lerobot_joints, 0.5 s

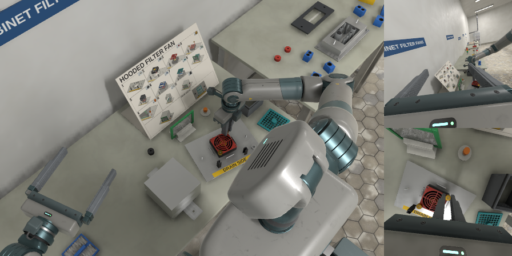R joints 22 59 -43 116 -124 88 43, 444 -380 53, 0 0 -100, 2 -100 0, 16. L joints 14 45 3 137 -79 53 -28, 478 154 478, 37 -93 -7, -93 -36 -9, 128. Torso joints 924. Camera 16 247 1273, 37 -37 -85, -72 -70 -1
{"right_j1.pos": 21.5, "right_j2.pos": 58.7, "right_j3.pos": -43.3, "right_j4.pos": 116.1, "right_j5.pos": -123.9, "right_j6.pos": 87.7, "right_j7.pos": 42.9, "right_grip.pos": 13, "left_j1.pos": 14.2, "left_j2.pos": 44.9, "left_j3.pos": 2.6, "left_j4.pos": 137.1, "left_j5.pos": -79.4, "left_j6.pos": 52.8, "left_j7.pos": -28.1, "left_grip.pos": 100, "t1.pos": 924.1}

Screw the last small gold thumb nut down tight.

{"right_j1.pos": 19.3, "right_j2.pos": 57.0, "right_j3.pos": -39.5, "right_j4.pos": 115.8, "right_j5.pos": -124.8, "right_j6.pos": 90.2, "right_j7.pos": 65.4, "right_grip.pos": 9, "left_j1.pos": 14.2, "left_j2.pos": 44.9, "left_j3.pos": 2.6, "left_j4.pos": 137.1, "left_j5.pos": -79.4, "left_j6.pos": 52.8, "left_j7.pos": -28.2, "left_grip.pos": 100, "t1.pos": 924.2}
